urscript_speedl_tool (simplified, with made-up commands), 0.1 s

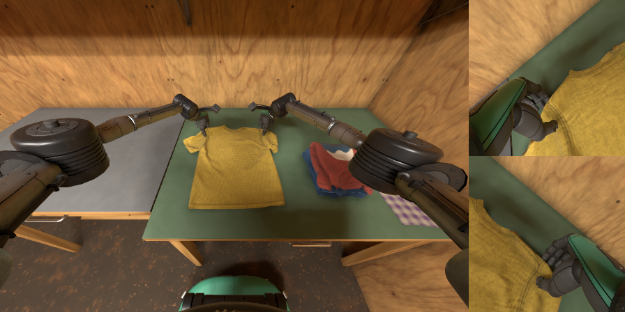R 136 462 595, -5 100 1, -6 -1 100, 30, tips 15 23 124, 21 70 125, 4 67 125, -13 69 122, -28 69 109. L -137 465 589, 5 100 1, -5 1 -100, 31, tips 15 -23 124, 21 -70 125, 4 -68 125, -13 -69 122, -28 -70 109. Base. Head 0 40. Camera 1294, 0 74 68, 100 0 0

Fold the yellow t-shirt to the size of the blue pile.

right: speedl(in_tool([0.000, 0.018, -0.005, -0.26, -0.02, -0.01]), a=5)
right: rq_move(170)
right: set_thumb([0.000, 0.000, 0.000])
right: set_index([0.000, 0.000, 0.000])
right: set_middle([0.000, 0.000, 0.000])
right: set_ring([-0.001, 0.006, -0.010])
right: set_little([0.000, 0.000, 0.000])
left: speedl(in_tool([0.001, -0.018, -0.008, 0.26, -0.03, 0.02]), a=5)
left: rq_move(168)
left: set_thumb([0.000, 0.000, 0.000])
left: set_index([0.000, 0.000, 0.000])
left: set_middle([0.000, 0.000, 0.000])
left: set_ring([0.000, 0.000, 0.000])
left: set_little([0.000, 0.000, 0.000])
set_base([0.000, 0.000, 0.00])
set_head([0.00, 0.00])
